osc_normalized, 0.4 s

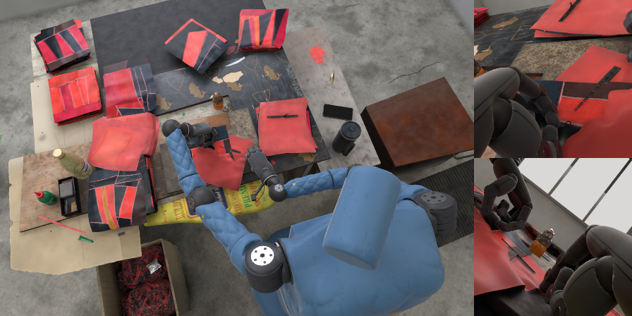R 534 156 21, 65 12 -75, 74 13 66, 0, tips 24 44 81, 24 48 124, 6 44 75, -13 40 67. L 635 292 17, -31 -15 -94, -53 85 4, 0, tips 17 -40 106, 24 -51 109, 6 -44 66, -13 -42 58. Camera 72 316 1267, 35 -8 -93, -29 -96 -2

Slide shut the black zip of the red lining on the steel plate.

[0.000, 0.006, 0.106, 0.000, 0.000, 0.000, 1.00, 0.000, 0.000, 0.000, 0.000, -0.010, -0.011, 0.000, 0.000, 0.000, 0.000, 0.000, 0.000, -0.035, 0.053, 0.270, -0.008, -0.030, 0.029, 1.00, 0.000, 0.000, 0.000, 0.000, 0.014, -0.006, 0.000, 0.000, 0.000, 0.000, 0.000, 0.000]
